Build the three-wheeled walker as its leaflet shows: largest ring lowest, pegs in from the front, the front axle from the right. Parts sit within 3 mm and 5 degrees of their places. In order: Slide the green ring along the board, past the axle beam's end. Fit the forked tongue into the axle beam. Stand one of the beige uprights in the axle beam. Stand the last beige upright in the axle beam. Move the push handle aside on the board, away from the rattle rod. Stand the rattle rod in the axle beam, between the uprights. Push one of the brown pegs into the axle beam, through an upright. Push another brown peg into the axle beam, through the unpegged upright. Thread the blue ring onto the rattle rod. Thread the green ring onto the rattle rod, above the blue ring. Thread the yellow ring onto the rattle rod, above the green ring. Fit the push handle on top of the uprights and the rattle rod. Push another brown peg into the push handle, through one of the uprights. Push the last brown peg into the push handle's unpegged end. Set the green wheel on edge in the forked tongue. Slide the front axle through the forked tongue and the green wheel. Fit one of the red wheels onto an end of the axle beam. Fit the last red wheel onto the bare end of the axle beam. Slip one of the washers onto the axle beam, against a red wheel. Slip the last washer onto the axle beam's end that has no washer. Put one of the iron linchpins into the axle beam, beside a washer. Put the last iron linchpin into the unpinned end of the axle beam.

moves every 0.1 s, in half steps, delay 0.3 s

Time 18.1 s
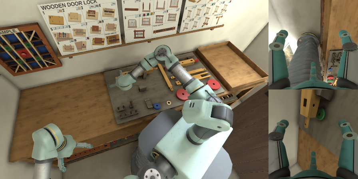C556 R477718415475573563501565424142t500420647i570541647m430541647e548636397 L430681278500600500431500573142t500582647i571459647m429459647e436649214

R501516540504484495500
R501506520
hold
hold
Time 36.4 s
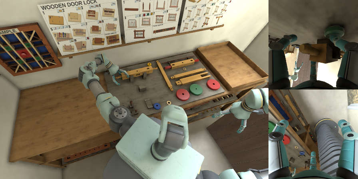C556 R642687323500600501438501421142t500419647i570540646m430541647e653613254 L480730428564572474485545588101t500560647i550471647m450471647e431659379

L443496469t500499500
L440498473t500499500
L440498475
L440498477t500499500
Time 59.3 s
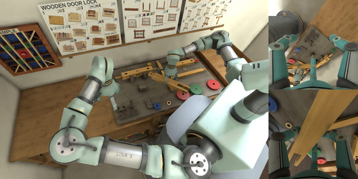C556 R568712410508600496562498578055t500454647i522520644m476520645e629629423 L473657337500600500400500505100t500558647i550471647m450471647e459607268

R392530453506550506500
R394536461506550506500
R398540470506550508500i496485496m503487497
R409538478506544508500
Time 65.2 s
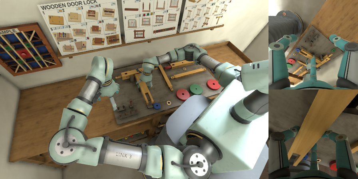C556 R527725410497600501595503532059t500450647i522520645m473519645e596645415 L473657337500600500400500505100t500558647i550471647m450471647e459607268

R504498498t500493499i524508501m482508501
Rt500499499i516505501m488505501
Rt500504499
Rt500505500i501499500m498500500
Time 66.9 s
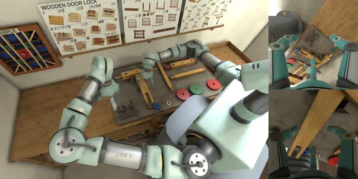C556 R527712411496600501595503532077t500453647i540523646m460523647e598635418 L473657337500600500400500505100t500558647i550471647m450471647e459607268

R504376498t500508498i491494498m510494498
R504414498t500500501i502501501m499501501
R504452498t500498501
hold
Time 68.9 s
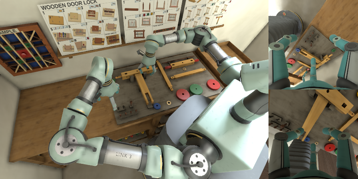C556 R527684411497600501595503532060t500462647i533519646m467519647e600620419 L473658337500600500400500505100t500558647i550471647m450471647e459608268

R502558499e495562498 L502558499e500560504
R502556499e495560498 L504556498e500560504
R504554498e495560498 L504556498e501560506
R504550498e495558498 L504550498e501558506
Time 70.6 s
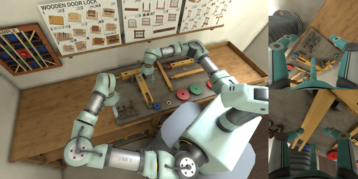C556 R528706411497600500596503529060t500462647i533519646m467519647e600641419 L473680337500600500400500505100t500558647i550471647m450471647e459629268

R536490526490548498500 L504498500
R535490524492548497500
R535490524492548497500
R534490525492550497500
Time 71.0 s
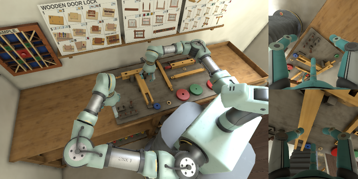C556 R532704415497600497600503507060t500462647i533519646m467519647e605641421 L473680337500600500400500505100t500558647i550471647m450471647e459629268

R535490524492550497500
R535492524492550497500
R534492523492548497500
R534494523492548497500
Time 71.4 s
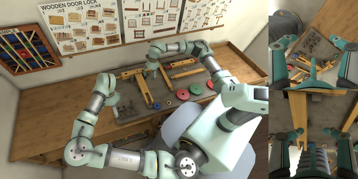C556 R538703419497600493598501480060t500462647i533519646m467519647e611642422 L473680337500600500400500505100t500558647i550471647m450471647e459629268

R534494523492548497500
R534496523492548497500
R534496523492548497500
R534498523492550497500
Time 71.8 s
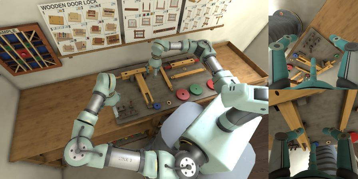C556 R543702423496599489589498454060t500462647i533519646m467519647e617643423 L473680337500600500400500505100t500558647i550471647m450471647e459629268

R535498520492550497500
R535498520492550497500
R534498518492548497500
R533502519492548497500
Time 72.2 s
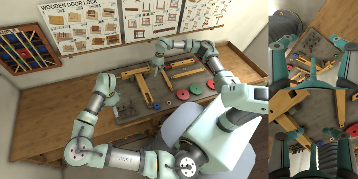C556 R548702426495599486573494432060t500462647i533519646m467519647e622645423 L473680337500600500400500505100t500558647i550471647m450471647e459630268

R533502519492548497500
R533504519492548497500
R533504519494548497500
R533506519494548497500
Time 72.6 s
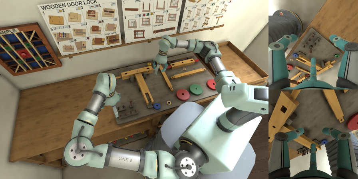C556 R553702430492598483552490415060t500462647i533519646m467519647e628647424 L473680337500600500400500505100t500558647i550471647m450471647e459630268

R532506517494548497500
R532506517492550497500
R530508518492550497500
R530508518492550497500
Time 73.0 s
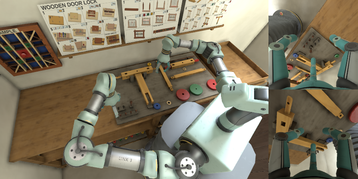C556 R558703433489598482527486405060t500462647i533519646m467519647e634649423 L473680337500600500400500505100t500558647i550471647m450471647e459630268

R530510518494548497500
R529512516494548497500
R529512516494548497500
R527514517494550497500
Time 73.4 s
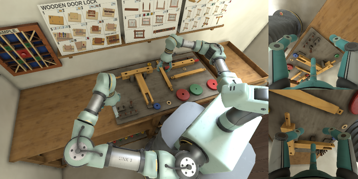C556 R563705436485597481500481402060t500462647i533519646m467519647e639651423 L473680337500600500400500505100t500558647i550471647m450471647e459630268

R527514517494550497500
R525516516494550497500
R525518516493548499500
R524518515495548498500
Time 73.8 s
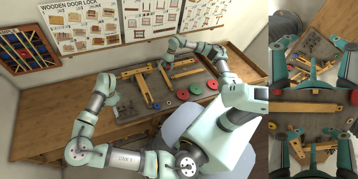C556 R567707439482597482473478406060t500462647i533519646m467519647e643653422 L473680337500600500400500505100t500558647i550471647m450471647e459630268

R524520515495548498500
R522518516494550497500
R520522517494550497500
R518522517494550497500
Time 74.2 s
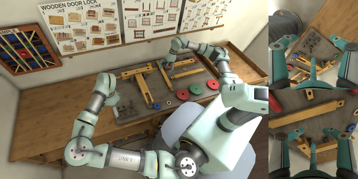C556 R571711442479596484449475418060t500462647i533519646m467519647e648656421 L473680337500600500400500505100t500558647i550471647m450471647e459630268

R518524517495548498500
R518524517495548498500
R516528517495548498500
R514528518495548498500
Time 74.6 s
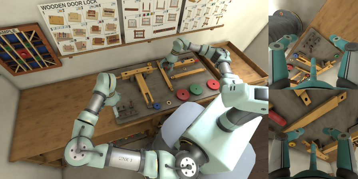C556 R574715445477596487428474436060t500462647i533519646m467519647e651658420 L473680337500600500400500505100t500558647i550471647m450471647e459630268

R511526517495546498500
R510522515495540498500
R507516510497530499500
R505512504499522498500
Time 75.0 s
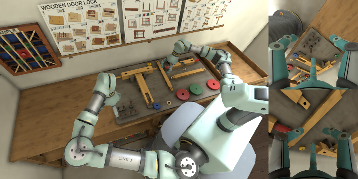C556 R576719449474596490413473458060t500462647i533519646m467519647e653661419 L473680337500600500400500505100t500558647i550471647m450471647e459630268

R503504501500512500500
hold
R502498499
hold
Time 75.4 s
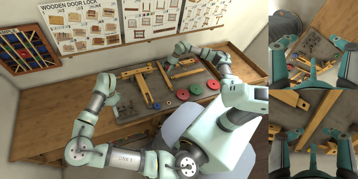C556 R577723451474596493407473474060t500462647i533519646m467519647e653663418 L473680337500600500400500505100t500558647i550471647m450471647e459630268

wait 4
R498496496
hold
hold
R494508494
R492522493
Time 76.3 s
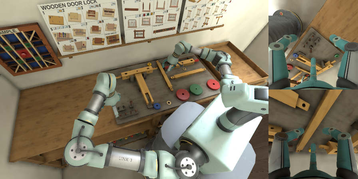C556 R577723451473596493407472475060t500462647i533519646m467519647e653663418 L473680337500600500400500505100t500558647i550471647m450471647e459630268

R486540491
R483550493500498500500
R483552493
R485550492
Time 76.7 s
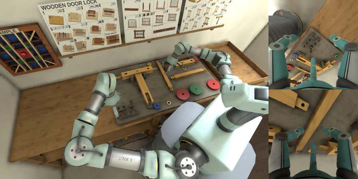C556 R576725450473596493407473475060t500462647i533519646m467519647e652664418 L473680337500600500400500505100t500558647i550471647m450471647e459630268

R487540493
R493530495
R496516497
hold
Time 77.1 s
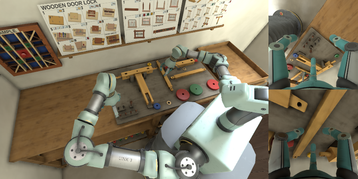C556 R573733450474596492407472474060t500462647i533519646m467519647e649669418 L473680337500600500400500505100t500558647i550471647m450471647e459630268

hold
Rt500505500i497498500m504498500
Ri496498500
Rt500505500m504498500
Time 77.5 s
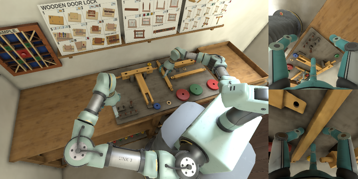C556 R573737450474596492407472474060t500462647i533519646m467519647e649670418 L473680337500600500400500505100t500558647i550471647m450471647e459630268

Rt500505500i496498500m504498500
Rt500505500i496498500m504498500
Rt500501500m504497500
Ri496497500m504497500
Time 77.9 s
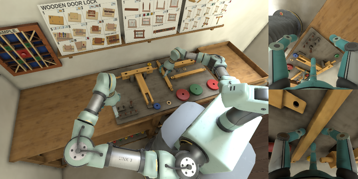C556 R573737450474596492407472474050t500468647i529517646m471517647e649670418 L473680337500600500400500505100t500558647i550471647m450471647e459630268

Rm505497500
Ri496497500m505497499
R501496497i496497500m505496499
Ri496497500m505496500
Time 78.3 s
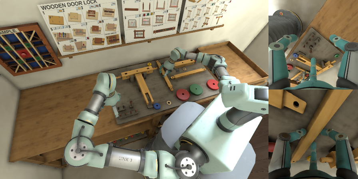C556 R573737450474596492407472474045t500468647i526516647m475515647e649670418 L473680337500600500400500505100t500558647i550471647m450471647e459630268

Ri495496500
Rt500501499m505496499
Ri495496499m506495499
Ri494496499
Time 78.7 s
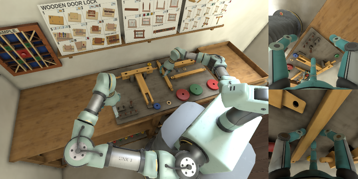C556 R572737450474596492407473474040t500467647i522514647m479514647e649670418 L473680337500600500400500505100t500558647i550471647m450471647e459630268

Rt500501499i495496499m505495499
Ri495496499m505495499
Ri495496499m505495499
Rt500501500i495496500m505495499
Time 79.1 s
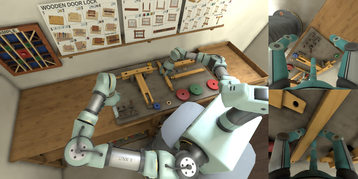C556 R572737450474596492407473474035t500466647i518512647m483511647e649670418 L473680337500600500400500505100t500558647i550471647m450471647e459630268

Rt500501500m506495499
Rt500501500i495495499m506495499
Ri494495499m506495499
Ri494495499m506494499
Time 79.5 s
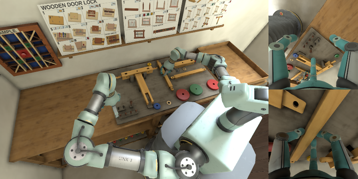C556 R572736450474596492407473474030t500464647i514510648m487509648e649670418 L473680337500600500400500505100t500558647i550471647m450471647e459630268

Ri494495499m506494499
Rt500502499i494494498m506494498
Rt500507498i492493495m509492494
Rt500520494i480486484m521485483
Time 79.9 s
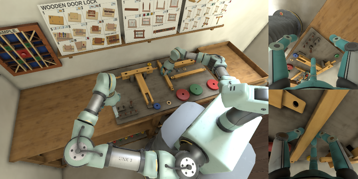C556 R572736449474596493407473474025t500462647i510508648m491507649e649670418 L473680337500600500400500505100t500558647i550471647m450471647e459630268

Rt500530489i470481472m531480471
Rt500533487i469480470m532479468
hold
Rm531480469
